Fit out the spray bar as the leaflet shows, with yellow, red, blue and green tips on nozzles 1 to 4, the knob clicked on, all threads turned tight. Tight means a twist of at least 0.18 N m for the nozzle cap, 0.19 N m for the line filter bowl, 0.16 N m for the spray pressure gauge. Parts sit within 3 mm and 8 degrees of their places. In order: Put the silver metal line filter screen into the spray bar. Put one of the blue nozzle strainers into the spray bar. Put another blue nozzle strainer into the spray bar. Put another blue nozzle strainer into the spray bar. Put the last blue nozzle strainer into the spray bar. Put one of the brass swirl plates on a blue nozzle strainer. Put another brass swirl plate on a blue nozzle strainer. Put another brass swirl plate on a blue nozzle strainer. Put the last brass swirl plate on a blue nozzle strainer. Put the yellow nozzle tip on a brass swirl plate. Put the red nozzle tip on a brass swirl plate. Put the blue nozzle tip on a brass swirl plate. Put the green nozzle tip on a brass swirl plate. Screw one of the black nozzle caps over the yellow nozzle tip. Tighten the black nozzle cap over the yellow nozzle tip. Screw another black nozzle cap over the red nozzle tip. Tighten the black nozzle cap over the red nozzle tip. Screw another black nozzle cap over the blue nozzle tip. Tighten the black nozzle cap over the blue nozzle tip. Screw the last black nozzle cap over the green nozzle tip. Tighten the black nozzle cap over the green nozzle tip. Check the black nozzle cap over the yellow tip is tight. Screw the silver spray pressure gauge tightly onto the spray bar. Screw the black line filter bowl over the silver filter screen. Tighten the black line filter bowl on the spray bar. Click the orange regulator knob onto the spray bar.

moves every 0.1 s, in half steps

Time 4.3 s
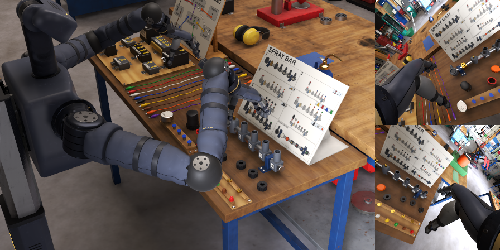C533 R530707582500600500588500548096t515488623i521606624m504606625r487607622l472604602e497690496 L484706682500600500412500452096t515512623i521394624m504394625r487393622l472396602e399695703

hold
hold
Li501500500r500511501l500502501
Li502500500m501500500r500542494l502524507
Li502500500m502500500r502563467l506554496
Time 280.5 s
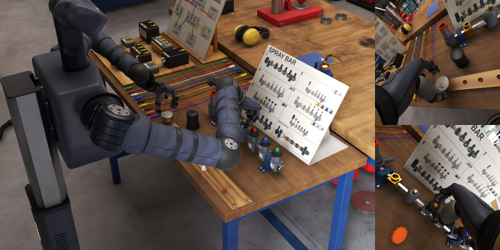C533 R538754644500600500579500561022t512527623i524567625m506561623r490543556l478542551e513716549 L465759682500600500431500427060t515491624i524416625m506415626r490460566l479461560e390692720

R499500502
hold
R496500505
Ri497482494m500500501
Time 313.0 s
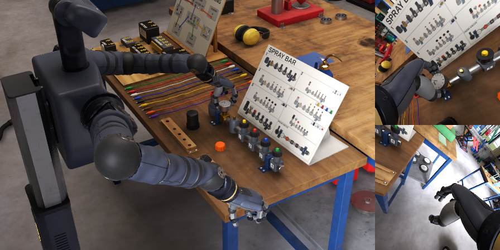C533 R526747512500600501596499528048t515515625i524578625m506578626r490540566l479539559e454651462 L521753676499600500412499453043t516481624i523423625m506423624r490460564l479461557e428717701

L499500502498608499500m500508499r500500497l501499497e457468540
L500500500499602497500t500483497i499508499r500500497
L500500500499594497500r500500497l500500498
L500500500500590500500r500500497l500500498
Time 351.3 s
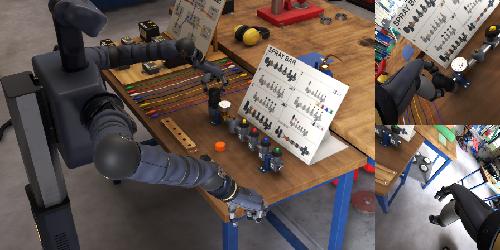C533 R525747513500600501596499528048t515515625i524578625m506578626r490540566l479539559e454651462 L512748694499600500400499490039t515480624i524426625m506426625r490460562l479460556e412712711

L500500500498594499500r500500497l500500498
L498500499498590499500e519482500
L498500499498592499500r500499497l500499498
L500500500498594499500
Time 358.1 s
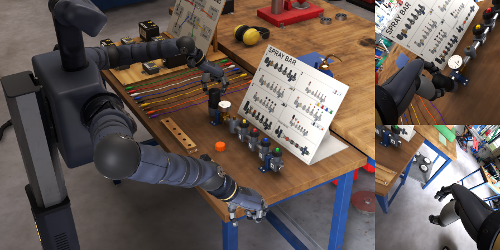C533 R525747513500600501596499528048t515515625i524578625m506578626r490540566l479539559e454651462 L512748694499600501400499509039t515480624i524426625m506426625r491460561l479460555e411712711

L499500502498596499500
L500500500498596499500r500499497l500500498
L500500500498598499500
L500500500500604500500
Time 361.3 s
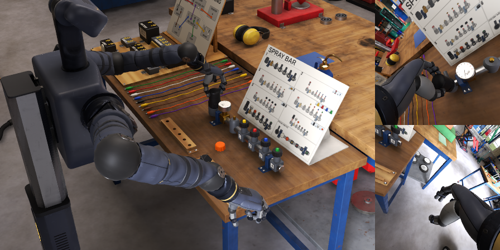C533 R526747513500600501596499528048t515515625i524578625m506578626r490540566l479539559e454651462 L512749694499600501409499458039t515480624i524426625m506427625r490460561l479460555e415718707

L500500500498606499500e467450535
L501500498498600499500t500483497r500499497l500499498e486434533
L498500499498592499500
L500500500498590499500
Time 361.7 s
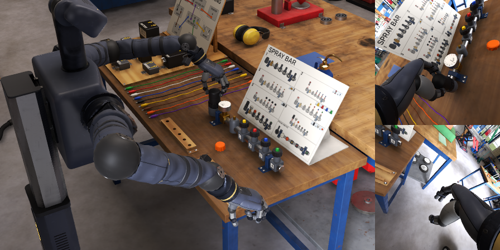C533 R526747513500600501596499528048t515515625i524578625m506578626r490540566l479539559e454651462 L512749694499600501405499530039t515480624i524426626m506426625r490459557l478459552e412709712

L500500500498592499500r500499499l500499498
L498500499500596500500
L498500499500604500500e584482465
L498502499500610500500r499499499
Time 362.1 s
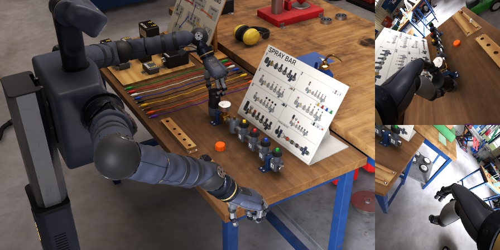C533 R526747513500600501596499528048t515515625i524578625m506578626r490540566l479539559e454651462 L512749694500600500439500579039t515480624i524425626m506426625r490458557l478458551e425707707

L500502500500612500500e612454439
L498500499502598501500t500489498i499506499m500506499r500499500
L498500499502552501500t500497500i500501500m500501500r501500500
L498500499502498501500t500501500i500499500m500499500
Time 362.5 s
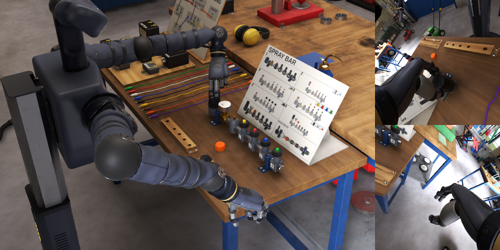C533 R526747513500600501596500528048t515515625i524578625m506578626r490540566l479539559e454651462 L512749694500600500508500600039t514481625i524426626m506427625r490457556l478458551e444700696

L497500501502444501500t500501500i500497500m500497500r500501500
L497502503500406500500t500502500i500496500m500496500
L497500503500388500500e387530565
L499498502501388498500i500499500m500499500r500501502l500501501
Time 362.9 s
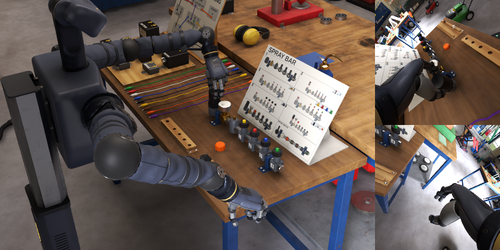C533 R525747513500600501596499528048t515515625i524578625m506578626r490540566l479539559e454651462 L512749694499600501453499588046t514484625i524422626m506422625r490458556l478458551e427705707

L501498498501396498500r500500503l500500503
L501500498499402497500t501500500r500500503l500501503
L501500498499406497500r500501502
L498500499501410498500i500501500r500500502l501502503e470526500
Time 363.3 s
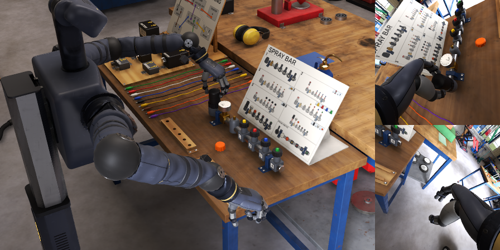C533 R526747512500600501596499528048t515515625i524578625m506578626r490540566l479539559e454651462 L512749694499600500406499533047t515484625i524422626m506422625r490459560l478459554e412706713

L500498500501408498500r500500502l501501503e492560480
L501500498500398500500r500500502e512564470
L500500500500390500500r500500502l500500502
L502500501500386500500r500500502
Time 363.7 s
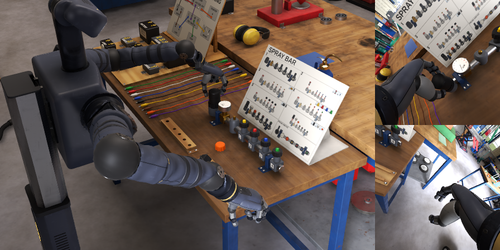C533 R525747513500600501596499528048t515515625i524578625m506578626r490540566l479539559e454651462 L512749694499600500408499461046t515484625i524423626m506422625r490459562l478461557e414717708

L502500501502406501500t500494500i500506500m500505500r500501504l500500503
L500500500502452501500
L500500500502490501500t500499500i500506500m500505500
Lt501496499i499502499m500501499
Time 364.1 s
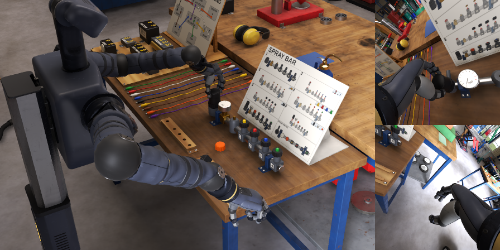C533 R526747512500600501596500528048t515515625i524578625m506578626r490540566l479539559e454651462 L512749694500600500432500427041t514482625i524426626m506426626r490460566l478461559e421720704

Lt502488498i499505499m500504499r500499498l501500498
L498500499t502481496i499508498m500507498r500500497
Lt502481496i499509498m500508498l501500497
L499500502499516502500t502477495i498512498m500510497r500500497
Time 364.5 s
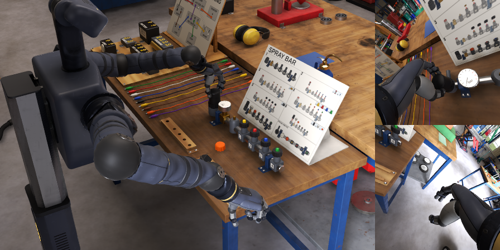C533 R526747512500600501596499528048t515515625i524578625m506578626r490540566l479539559e454651462 L512749694500600500431500428039t515481624i524427625m506426625r491460564l479461557e421720704

L499500502499560502500m500511497r500500497l500500498
L500500500500594500500t502476494r500500497l500500498
L498500499498602499500i499512497r500500497l500500498
L498500499498600499500e468466527
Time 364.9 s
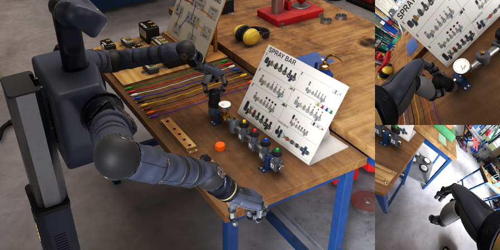C533 R525747513500600501596499528048t515515625i524578625m506578626r490540566l479539559e454651462 L512749694499600501405499468039t515480624i524426626m506427625r491460560l479460555e413717709

L498500499498596499500t501477494i499513497r499499497l500499498
L498500499498594499500
L498500499498586499500
L499500497498572499500t499478494r500499499l500499498
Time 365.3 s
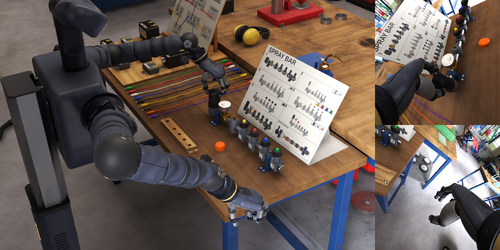C533 R526747513500600501596500528048t515515625i524578625m506578626r490540566l479539559e454651462 L512749694500600500410500543038t518480624i524426625m506427625r490459557l478459553e413712710

L499500497500562500500
L499500497500560500500t494478495r500499499
L499500497500560500500
L500500500500498500500t492479495r500498499
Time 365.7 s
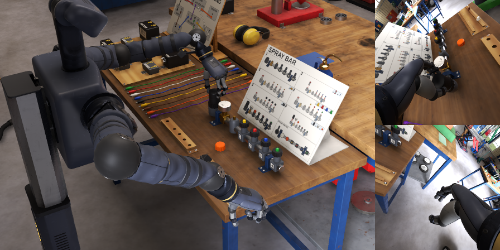C533 R526747513500600501596499528048t515515625i524578625m506578626r490540566l479539559e454651462 L512749694500600500436500577038t521479624i524426625m505427625r490458556l478459551e422711707

hold
Lt491477494i499512498m501508497
hold
hold
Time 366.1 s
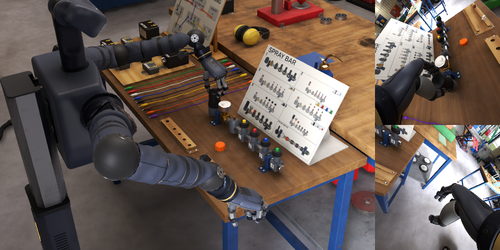C533 R525747513500600501596499528048t515515625i524578625m506578626r490540566l479539559e454651462 L512749694500600500428500569038t517480624i525427626m506427625r490457556l478459551e419712708

L500500500500516500500
L500500500500532500500
L500500500500538500500
L500500500500540500500
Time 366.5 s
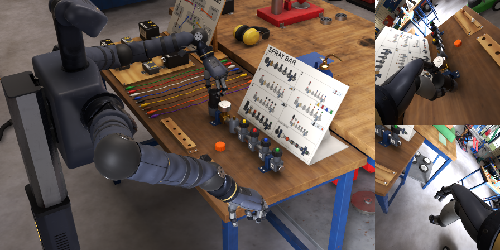C533 R526747513500600501596499528048t515515625i524578625m506578626r490540566l479539559e454651462 L512749694500600500440500580038t518480625i524426626m506427625r490457556l478459551e423711707

L500500500501540498500t491478494m500510497
L501500503500538500500
L503500503500524500500
hold
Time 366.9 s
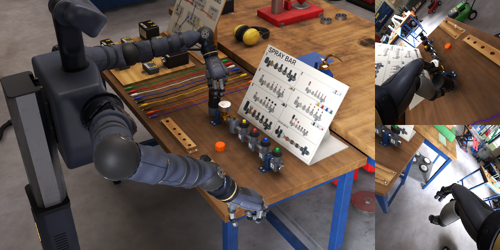C533 R526747513500600501596499528048t515515625i524578625m506578626r490540566l479539559e454651462 L512749694500600500461500592038t517479624i525427626m505427625r490457556l478459551e430709704

hold
Lt491478494m501510497
L500500500
hold
L500500500500500500500t495489498i499506499m501505499
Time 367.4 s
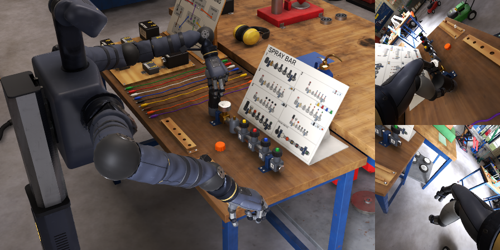C533 R526747513500600501596499528048t515515625i524578625m506578626r490540566l479539559e454651462 L512749694501600500461500592038t516479624i525427626m505427625r490457556l478459551e430709704

L500500500500494500500t501500500i500500501m500501500
L500500500500490500500t500501500i500498500m500498500
L499500502500488500500t500502500i500497500m500497500
L499500502500490500500t500503500i500496500m500496500
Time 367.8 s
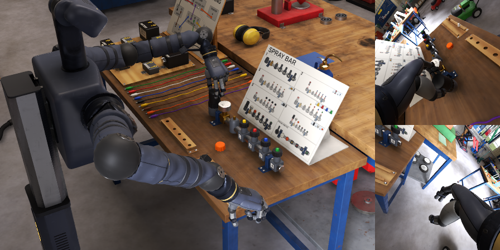C533 R526747513500600501596499528048t515515625i524578625m506578626r490540566l479539559e454651462 L512749694501600500454500589043t517482625i525424626m505425625r490457556l478459551e428710705

L500500500t500506500i500494500m500494500r500501502l500501501
Lt499505500i499496499m501496500r500504503l501503503
Lt499502500r500501505l501502505
Li499500500r500501504
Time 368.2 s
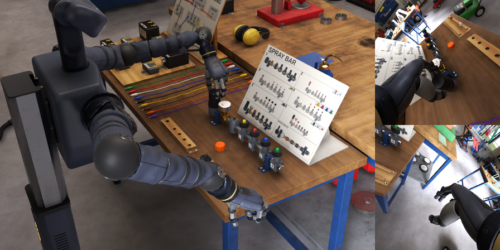C533 R526747513500600501596499528048t515515625i524578625m506578626r490540566l479539559e454651462 L512749694501600500453500588053t516487625i524419626m506420625r490460558l478461553e427710705

Lt499500500r500499505l500500502
L500498500i500501500l500500502
L500484500r500500502
L500470500502498501500r500501503l500500503
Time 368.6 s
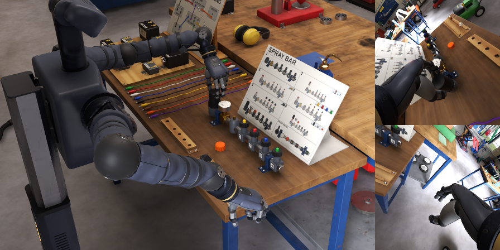C533 R526747513500600501596499528048t515515625i524578625m506578626r490540566l479539559e454651462 L512748694501600500453500588052t515487625i524420626m506420625r490459564l478461557e427710705

L499464496500484500500t500493499i500503499m500503499r500501501
L498468487500472500500t500498500i500502500m500502500r500500501e475492517
L500480470500466500500t500492499i500504500m500504500l501500500
L502494452500464500500t500501500i500500501m500500501l501500501
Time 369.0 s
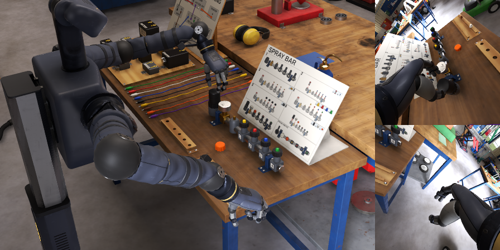C533 R525747513500600501596499528048t515515625i524578625m506578626r490540566l479539559e454651462 L513741691501600501438500579045t515483624i524423625m506422625r490460566l478461559e423708708

L501510435500464500500t500502500i500499500
L502518427500466500500m500499500
L501524422498466499500
L503528423498466499500
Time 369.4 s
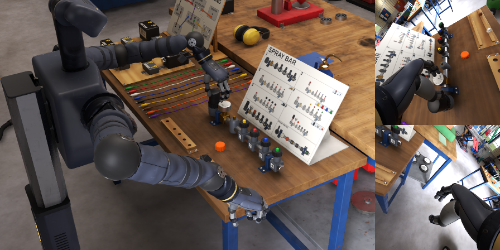C533 R526747513500600501596499528048t515515625i524578625m506578626r490540566l479539559e454651462 L513745676500600501420500560047t515484624i524422625m506422625r490459566l479461560e420713708

L503530425500464500500
L502534427500464500500
L502536427500464500500
L502538427500466500500
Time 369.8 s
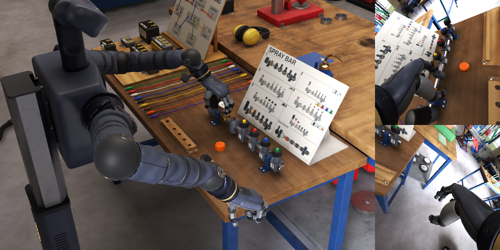C533 R526747513500600501596499528048t515515625i524578625m506578626r490540566l479539559e454651462 L514752660500600501407499537047t515484624i524422625m506422625r490459566l479461560e422718704

L503538429500466500500
L503542431498464499500
L501542435498464499500e524536460
L502540444500464500500
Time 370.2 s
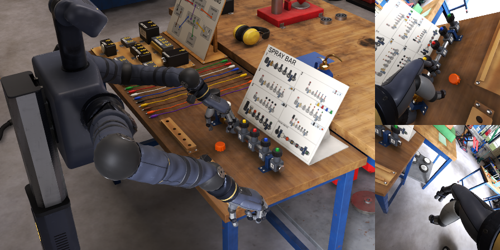C533 R526747513500600501596499528048t515515625i524578625m506578626r490540566l479539559e454651462 L514761645500600500401500511048t515484624i524422625m506422625r490459566l479461560e427727696

L501534460500464500500
L500526475501468498500
L499514489501480498500
hold
